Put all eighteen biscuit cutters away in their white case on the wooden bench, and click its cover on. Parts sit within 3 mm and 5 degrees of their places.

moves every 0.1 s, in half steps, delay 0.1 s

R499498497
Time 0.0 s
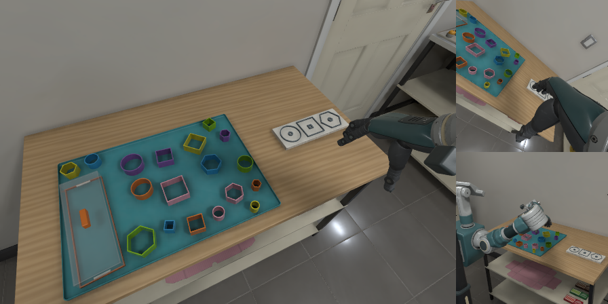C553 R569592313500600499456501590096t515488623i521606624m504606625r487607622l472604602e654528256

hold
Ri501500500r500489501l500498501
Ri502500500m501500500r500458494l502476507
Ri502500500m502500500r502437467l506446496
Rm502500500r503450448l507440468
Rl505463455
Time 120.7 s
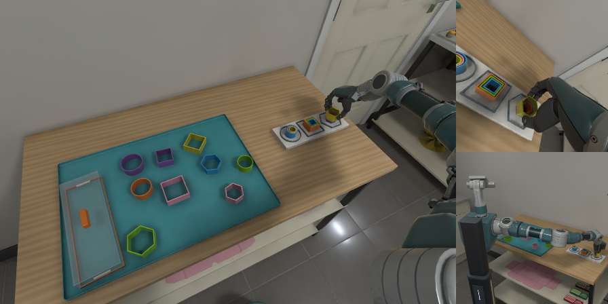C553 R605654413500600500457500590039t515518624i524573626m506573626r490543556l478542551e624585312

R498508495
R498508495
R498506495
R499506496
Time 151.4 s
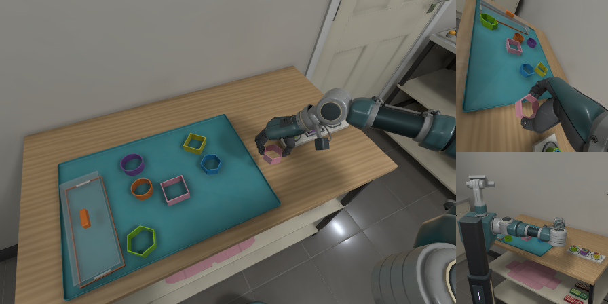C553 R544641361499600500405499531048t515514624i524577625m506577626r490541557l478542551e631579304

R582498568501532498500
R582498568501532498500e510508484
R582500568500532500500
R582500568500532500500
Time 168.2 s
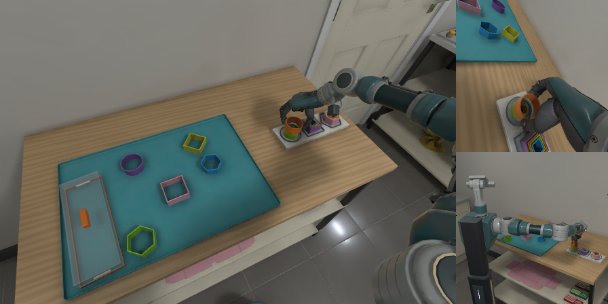C553 R562648393500600500410500543054t515512625i524581625m506582625r490543556l478542551e622578315

hold
hold
R499498497
R499500497
R499502497
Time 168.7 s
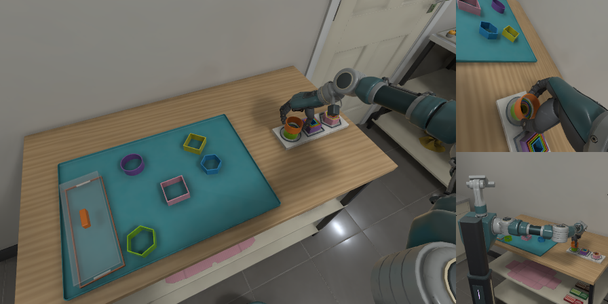C553 R562649393500600500410500543054t515512625i524581625m506582625r490543556l478542551e622579315

R499504496
R499508496
R499510496
R499508497
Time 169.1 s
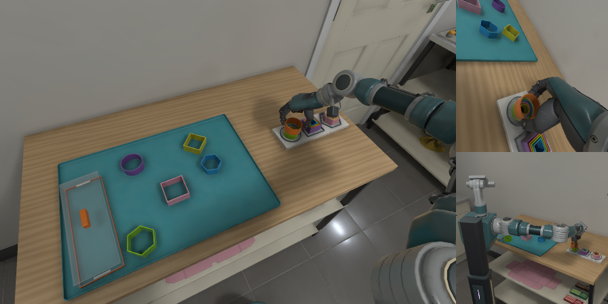C553 R562651393500600500410500543054t515512625i524581625m506582625r490543556l478542551e622579315

R499508497
R499508497
R499508496
R501508496
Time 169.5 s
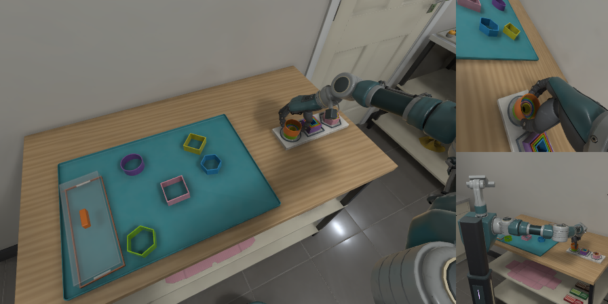C553 R562653393500600500410500543054t515512625i524581625m506582625r490543556l478542551e621579316

R501510496
R499510497
R499508497
R501508498
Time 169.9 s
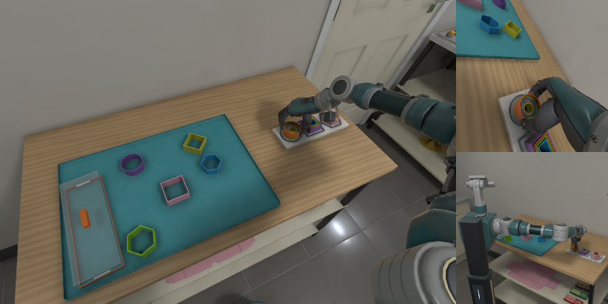C553 R562655393500600500410500543054t515512625i524581625m506582625r490543556l478542551e620579316

R501508496
R499508496
R499504496
hold
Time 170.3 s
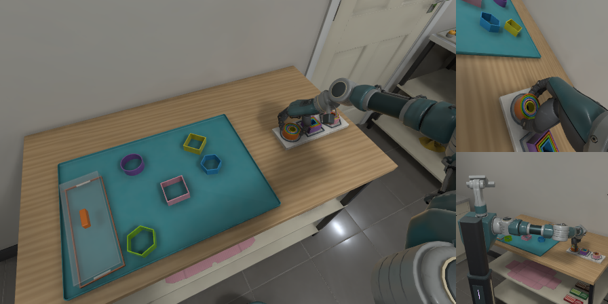C553 R562657393500600500410500543054t515512625i524581625m506582625r490543556l478542551e620579317

hold
Rt500506499i500497500m500497499
R499500497t500499500i500499500m500499500
R499502497i500501500m500501500
Rt500499500i500502500m500502500
Rt500499500i500503500m500503500
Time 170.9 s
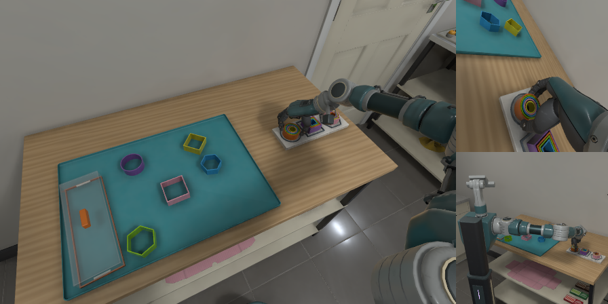C553 R562658393500600500410500543058t515510624i524583625m506583625r490543556l478542551e620579317

R499494496t500498500i500503500m500503500
R499478496t500494500i500507500m500506500r500500503l500499503
R498462495r500499503
R479450493r500498507l501498506
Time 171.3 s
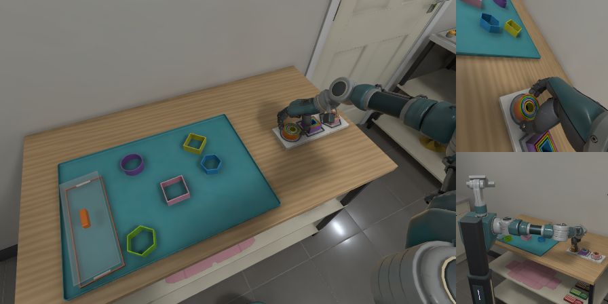C553 R562653393500600500410500543070t515505624i524589625m506589625r490542559l478541553e621578316

R457446490500498500500r500499504l501499503
R423456484500496500500r500500504
R398474482500494500500r500500502l500500502
R384488479500494500500r500500502
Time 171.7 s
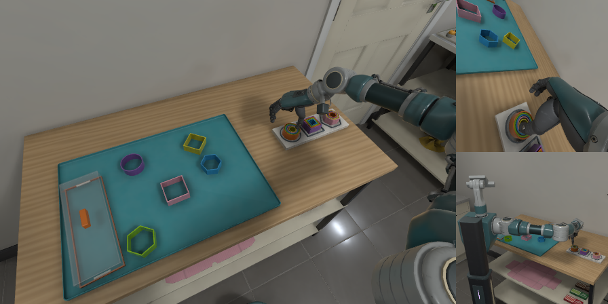C553 R548645390500600500409500540071t515504624i524590625m506590625r490541563l479540556e618578319

R383494479500494500500r500500502
R385498478500494500500l500500502
R385498478500494500500r500499501
R385496478500494500500r500499501
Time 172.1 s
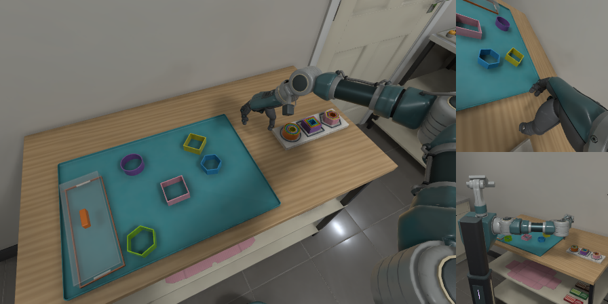C553 R523645386501600500407501536071t515504624i524590625m506590625r490541565l478539559e606577327

R385496478502494501500
R385498478502494501500l501500500
R385498478501494503500
R385498478499494502500
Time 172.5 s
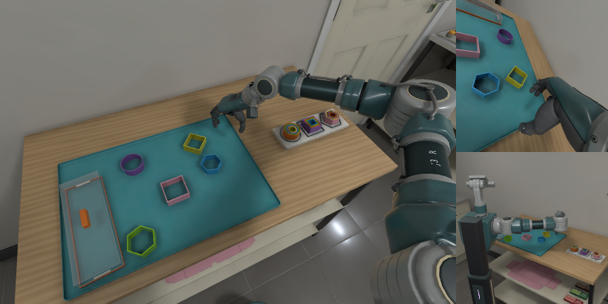C553 R495645381500600500405500532071t515504624i524590625m506590625r490540566l479539559e591577335

R389498479500494500500e409486530
R405506480502494501500e419488521
R427514485502496501500e434498513
R460526488
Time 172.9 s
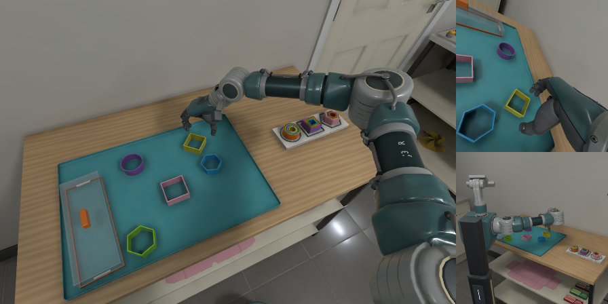C553 R477648378500600500404501528071t515504624i524590625m506590625r490540566l479539559e574576340

R479526495
R495522496
R499512497
R499504496
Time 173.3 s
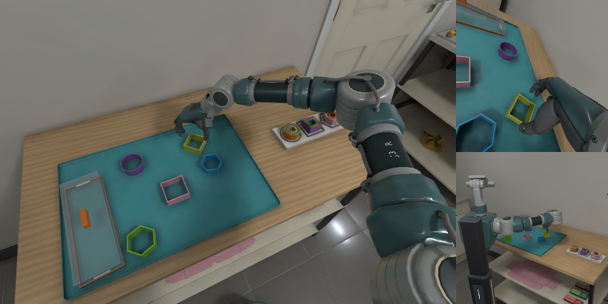C553 R476652378500600500404500528071t515504624i524590625m506590625r490540566l479539559e570578340

hold
hold
hold
R501500496500502500500
R501506496500504500500
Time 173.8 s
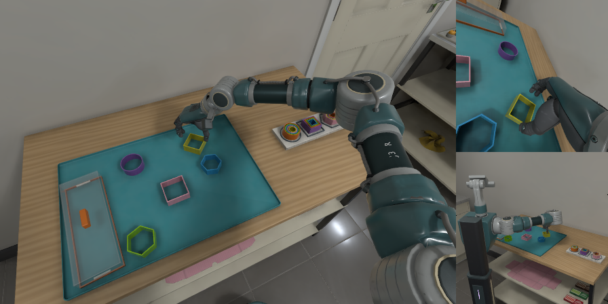C553 R475652378500600500404500529071t515504624i524590625m506590625r490540566l479539559e570578340

R501528498502504501500
R499548497502504501500
R499542496
R499522496
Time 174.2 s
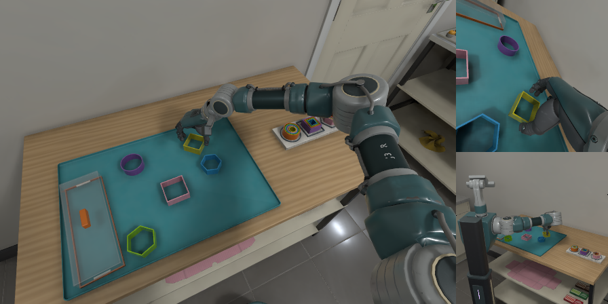C553 R475660378500600500405500531071t515504624i524590625m506590625r490540566l479539559e569581340

hold
hold
hold
Rt500505500i499495500m500495500
hold
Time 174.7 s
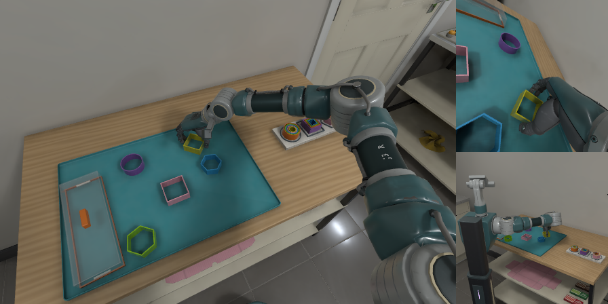C553 R475661378500600500405500531069t515505624i524589625m506589625r490540566l479539559e568581340

Rt500505500i500495500m500495500
Rt500504500i500495500m500495500
Rt500504500i500495500m500495500
Rt500499500i500495500m500495500
Rt500503500i500499500m500499500
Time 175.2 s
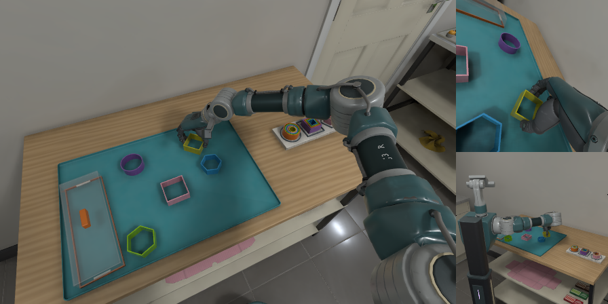C553 R475661378500600500405500531058t515509624i524582625m506582625r490540566l479539559e569581340

Rt500509500i500499500m500499500r500500498l500500499
Rt501514499i500497500m500497499r500500497l500500497
Ri500495500m500495499r500500497
R501490496t501512499i499493499m500493498r500500497l501500497
